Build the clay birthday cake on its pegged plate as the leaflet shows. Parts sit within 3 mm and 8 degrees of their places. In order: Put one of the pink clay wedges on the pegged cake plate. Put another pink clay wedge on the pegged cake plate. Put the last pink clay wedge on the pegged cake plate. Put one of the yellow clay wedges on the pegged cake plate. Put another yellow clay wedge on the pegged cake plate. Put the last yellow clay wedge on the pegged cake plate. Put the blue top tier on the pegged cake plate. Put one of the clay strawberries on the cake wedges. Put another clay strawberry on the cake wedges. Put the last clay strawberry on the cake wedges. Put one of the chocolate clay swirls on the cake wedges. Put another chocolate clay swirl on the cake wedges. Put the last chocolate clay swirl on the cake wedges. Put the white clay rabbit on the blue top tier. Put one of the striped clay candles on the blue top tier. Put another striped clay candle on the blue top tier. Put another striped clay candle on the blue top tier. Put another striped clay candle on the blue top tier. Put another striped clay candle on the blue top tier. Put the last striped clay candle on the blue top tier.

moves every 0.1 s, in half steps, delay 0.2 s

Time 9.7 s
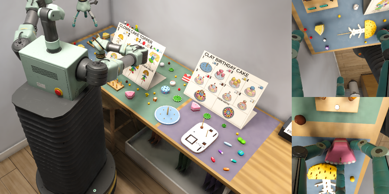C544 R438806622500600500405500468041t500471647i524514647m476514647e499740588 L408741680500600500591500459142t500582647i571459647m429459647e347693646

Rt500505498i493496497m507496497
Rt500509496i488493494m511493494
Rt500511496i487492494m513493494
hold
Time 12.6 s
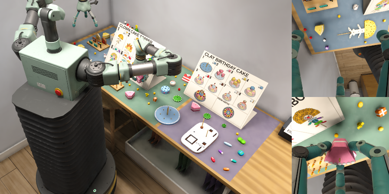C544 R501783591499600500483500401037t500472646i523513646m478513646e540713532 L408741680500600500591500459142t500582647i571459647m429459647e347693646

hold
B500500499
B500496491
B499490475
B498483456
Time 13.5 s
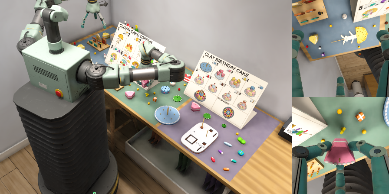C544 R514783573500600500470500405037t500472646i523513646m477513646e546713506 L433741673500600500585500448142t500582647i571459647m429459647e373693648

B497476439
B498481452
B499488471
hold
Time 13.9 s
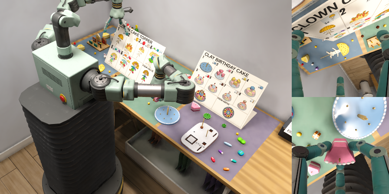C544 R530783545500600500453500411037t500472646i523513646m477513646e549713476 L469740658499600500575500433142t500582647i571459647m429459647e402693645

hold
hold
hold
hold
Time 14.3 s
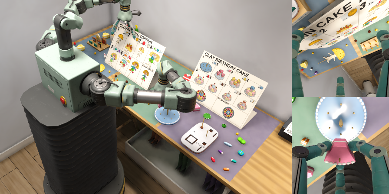C544 R532783540500600500451500413037t500472646i523513646m477513646e549713472 L475741655500600500572500431142t500582647i571459647m429459647e405694644

hold
hold
hold
hold
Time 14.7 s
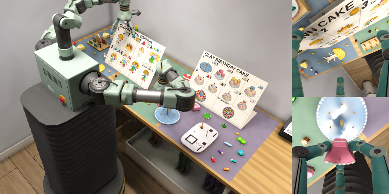C544 R532783540500600500451500413037t500472646i523513646m477513646e549713472 L475740655500600500572500431142t500582647i571459647m429459647e406693644

hold
hold
Ri493494497
hold
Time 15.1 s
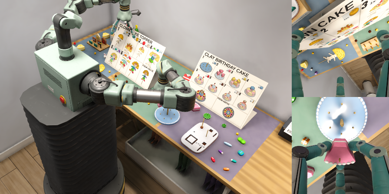C544 R532783540500600500451500413037t500472646i523513646m478513646e549713472 L475741655500600500572500431142t500582647i571459647m429459647e406693644

hold
R499510497
R500524494
R499540491
R499552491
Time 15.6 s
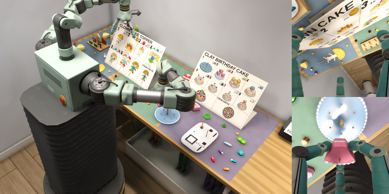C544 R532784540500600500451500413037t500472646i523513646m478513646e549713472 L475741655500600500572500431142t500582647i571459647m429459647e406693644

R498558493
R499560497
R498558499
R498554499
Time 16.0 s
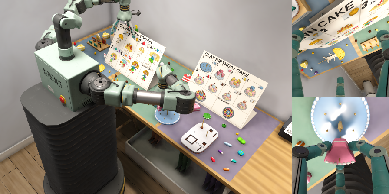C544 R533792539500600500451500413037t500472646i523513646m478513646e549718472 L475741655500600500572500431142t500582647i571459647m429459647e406693644

R498544499
R496536499m507494497
R498528499
R498520499
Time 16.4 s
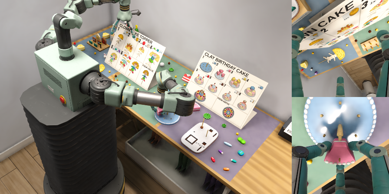C544 R533800539500600500451500413037t500472646i523513646m478513646e549722473 L475741655500600500572500431142t500582647i571459647m429459647e406693644

R498512499
R498506499
hold
hold
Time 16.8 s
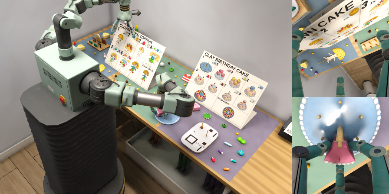C544 R533803539500600500451500413037t500472646i523513646m477512646e549723473 L475741655500600500572500431142t500582647i571459647m429459647e406693644

hold
hold
hold
R496498501
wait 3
Rt500506498i495496498m505496498
Rt500502499i498499499m502499499
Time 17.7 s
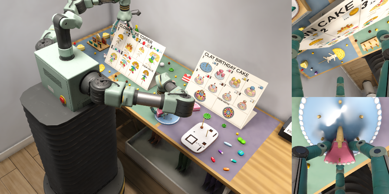C544 R532803539500600500450500413038t500472646i524513646m477513646e549724473 L475741655500600500572500431142t500582647i571459647m429459647e406693644

Rt500499500i501500500m499500500
Rt500498500i502501500m498501500
Rt500497500i502501500m497501500
Rt500496500i503502500m496502500
Rt500496500i505503500m494504500
Rt500497500
hold
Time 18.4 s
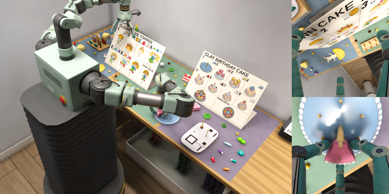C544 R532803539500600500451500413048t500467646i528515646m473515646e549724473 L475741655500600500572500431142t500582647i571459647m429459647e406693644

Ri501501500
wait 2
R498480499
R498460499
R498430499
R493408502
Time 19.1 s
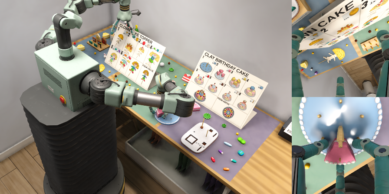C544 R532803539500600500451500413054t500465646i530517646m470517646e549723473 L475741655500600500572500431142t500582647i571459647m429459647e406693644

R470400522500492500500
R441406546500482500500
R407434577498468499500e506464616
R381466598498458499500e502476652
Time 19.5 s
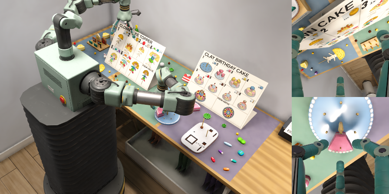C544 R531790540500600501452501412054t500465646i530517646m470517646e549716474 L475740655500600500572500431142t500582647i571459647m429459647e406693644

R364496611498450499500
R359514614500446500500
R363522611500448500500
R372524601500452500500
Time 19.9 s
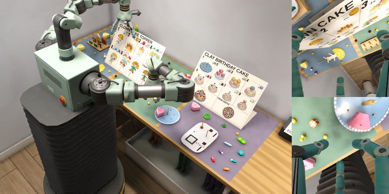C544 R515785554501600500471500404054t500465646i530517646m470517646e549714498 L475741655500600500572500431142t500582647i571459647m429459647e406693644

R386522589502460501500
R401518577501466503500
R421514562501476503500
R438510547502482501500
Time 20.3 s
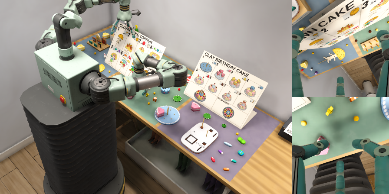C544 R496789569501600500495500400054t500465646i530517646m470517646e542716522 L475741655500600500572500431142t500582647i571459647m429459647e406693644

R460506531
hold
R490500505500498500500
hold
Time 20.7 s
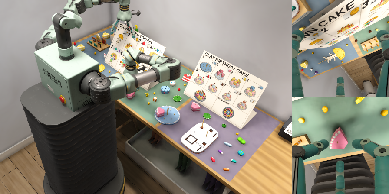C544 R487791577500600500504500400054t500465646i530517646m470517646e537718531 L474741655500600500572500431142t500582647i571459647m429459647e406693644

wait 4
R501498496
hold
hold
hold
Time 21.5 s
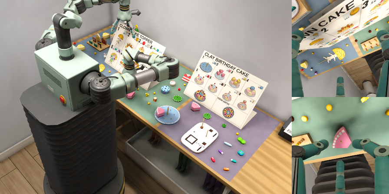C544 R486791577500600500505500400054t500465646i530517646m470517646e537718531 L474741655500600500572500431142t500582647i571459647m429459647e406693644

hold
R500510494
R501526492
R499544491
R500556494
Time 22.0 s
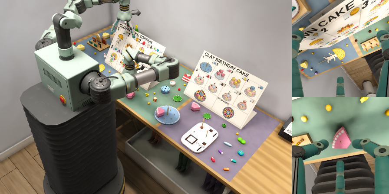C544 R486791577500600500505500400054t500465646i530517646m470517646e537719531 L474741655500600500572500431142t500582647i571459647m429459647e406693644

R499560496
R499556497
R499546497
R499536497
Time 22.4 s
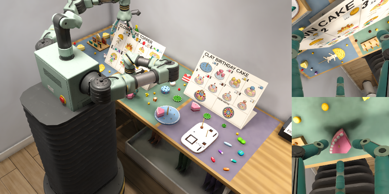C544 R486800576500600500505500400054t500465646i530517646m470517646e537725531 L475741655500600500572500431142t500582647i571459647m429459647e406693644

R499522497
R499512497
hold
hold
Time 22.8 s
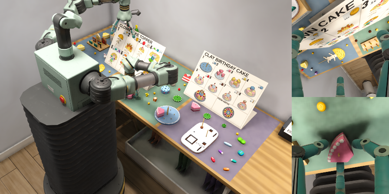C544 R486805576500600500505500400054t500465646i530517646m470517646e537728531 L474741655500600500572500431142t500582647i571459647m429459647e406693644

hold
hold
Rt500505500i496498500m504498500
hold
Rt500505500i496498500m504498500
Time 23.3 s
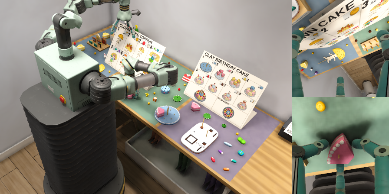C544 R486806576500600500505500400052t500466646i530517646m470517646e536728531 L474741655500600500572500431142t500582647i571459647m429459647e406693644

Rt500505500i496498500m504498500
Rt500505500i496498500m504498500
Rt500505500i496498500m504498500
Rt500499500i500499500m504498500
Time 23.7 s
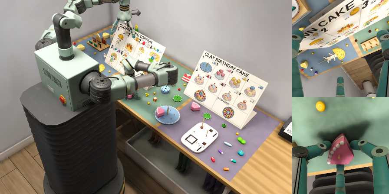C544 R486806576500600500505500400041t500473647i525515647m475514646e536728531 L474741655500600500572500431142t500582647i571459647m429459647e406693644

Rt500503499i496497499m504498499
Rt500507497i491494496m508495496
Rt500508497i490495496
Rm507496497
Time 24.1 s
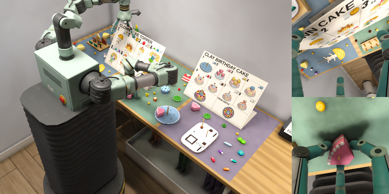C544 R486806576500600500505500400038t500474647i524514647m477513646e537728531 L474741655500600500572500431142t500582647i571459647m429459647e406693644

hold
hold
R499480497i492495497
R501460496
R511432493502504501500
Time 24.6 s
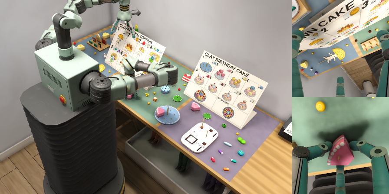C544 R486806576500600500505500400038t500474646i524514646m477513646e537728531 L474741655500600500572500431142t500582647i571459647m429459647e406693644

R525414487502508501500
R563412470500518500500
R600420451500528500500
R638438434499538502500
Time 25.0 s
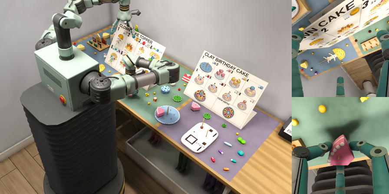C544 R489795575500600501502500400038t500474646i524514646m477513646e539721528 L474741655500600500572500431142t500582647i571459647m429459647e406693644

R658456424499544502500
R668470418499548502500
R670478419500550500500
R663482421498548499500
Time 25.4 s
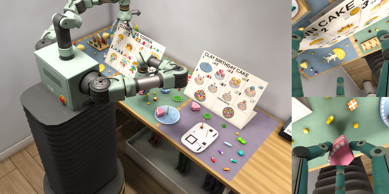C544 R511787565499600500481500402038t500474646i524514646m477513646e547715506 L475741655500600500572500431142t500582647i571459647m429459647e406693644

R650486427499544497500
R633488434499536497500
R616490443501528498500
R593490455500522500500
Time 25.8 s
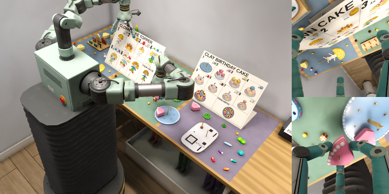C544 R534785555499600500459500409038t500474646i524514646m477513646e550714487 L475741655500600500572500431142t500582647i571459647m429459647e406693644

R573492465500516500500
R545494477
hold
R508496494
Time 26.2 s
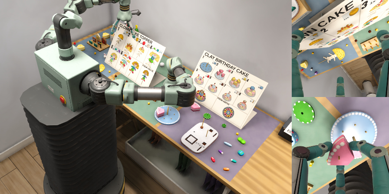C544 R547785549499600500450500413038t500474646i524514646m477513646e550713479 L475741655500600500572500431142t500582647i571459647m429459647e406693644

hold
hold
hold
hold
hold
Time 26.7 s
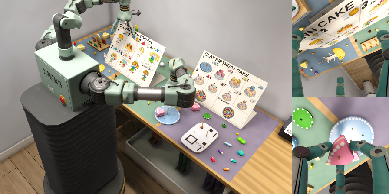C544 R549784548499600500449500414038t500474646i524514646m477513646e550713478 L475741655500600500572500431142t500582647i571459647m429459647e406693644

R496496501
hold
hold
Ri492494497
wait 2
R500510500
R502522501
R502538501501498498500
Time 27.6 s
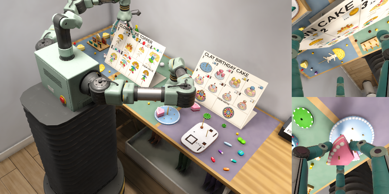C544 R548784548499600500449500414038t500474646i524514646m477513646e550713478 L475741655500600500572500431142t500582647i571459647m429459647e406693644

R500548500
R498554499499496497500
R498556499
R498552499
